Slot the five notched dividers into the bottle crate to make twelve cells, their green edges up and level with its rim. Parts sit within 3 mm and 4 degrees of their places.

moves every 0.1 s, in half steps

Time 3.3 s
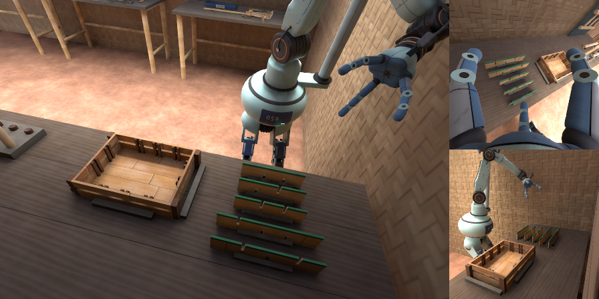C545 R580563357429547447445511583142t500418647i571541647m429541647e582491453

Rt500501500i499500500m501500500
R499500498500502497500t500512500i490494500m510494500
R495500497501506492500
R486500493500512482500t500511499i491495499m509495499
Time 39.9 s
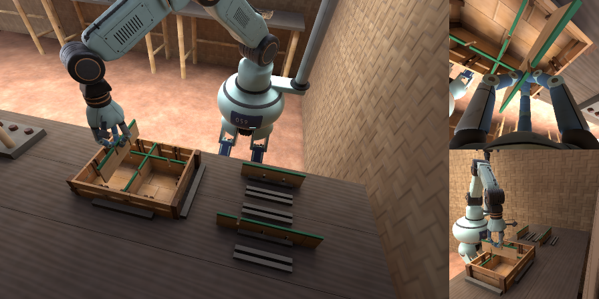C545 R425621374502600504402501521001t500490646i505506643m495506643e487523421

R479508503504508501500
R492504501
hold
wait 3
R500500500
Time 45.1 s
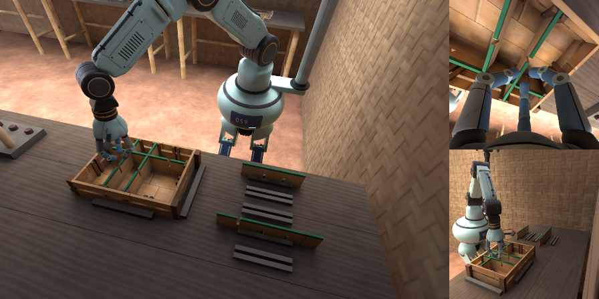C545 R424631374495600496403497523023t500480647i517510646m483510646e484526421

R536422486486486522500i507504500
R551428481486482522500
R562438474486478522500
R577458466486472522500
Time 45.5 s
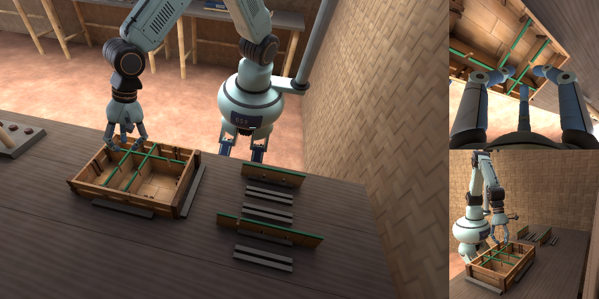C545 R435617369480596483402481509035t500474646i522513647m478513646e499509427

R589478461486468522500
R602492456487464521500
R610498452488460516500
R615500449491458513500
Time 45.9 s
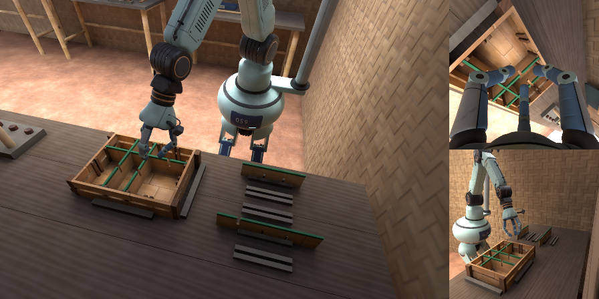C545 R458615359473590467407466484036t500474646i523513647m478513646e513501430

R615500449492460512500
R614500450495460509500
R615502449498458506500
R615500446502458504500
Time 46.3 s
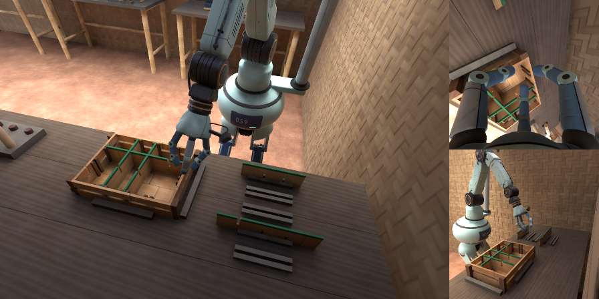C545 R483615348478588457419459458036t500474646i523513647m478513646e522499430

R615500446506458502500
R616502445509458502500
R616506445513458500500
R616516445516458500500
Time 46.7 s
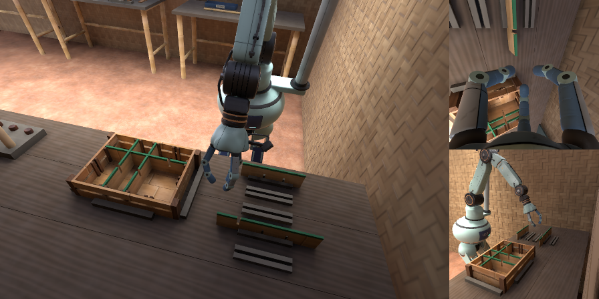C545 R508616336490591459437462432036t500474646i523513647m478513646e528500426

R614526445518458500500
R607538447521460500500
R596546453521464500500
R586552458523468501500
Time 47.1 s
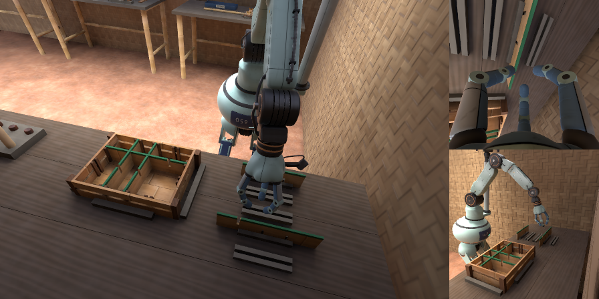C545 R531624325499596473460475412036t500474646i523513647m478513646e534509412

R574550463526472501500
R557546470526478501500
R544542477526484501500
R529532485526490501500
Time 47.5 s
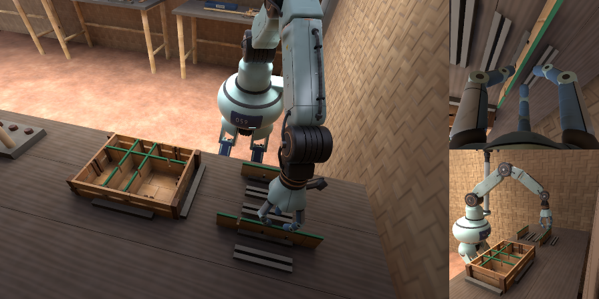C545 R543634320500600493475493403036t500474646i523513647m478513646e539523399

R518520492520494501500
R507510495513496500500
hold
hold
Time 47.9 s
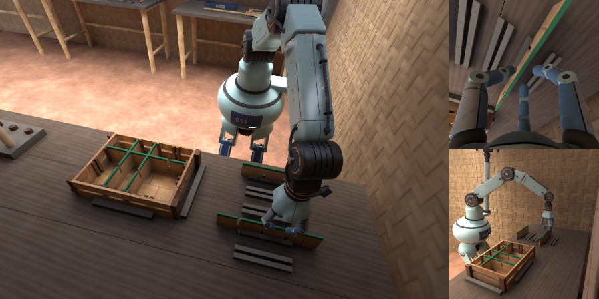C545 R545636319500600501477501403036t500474646i523513647m478513646e540531394

hold
R500500500
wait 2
R500510500t500505500i496498500m504498500
R500520500
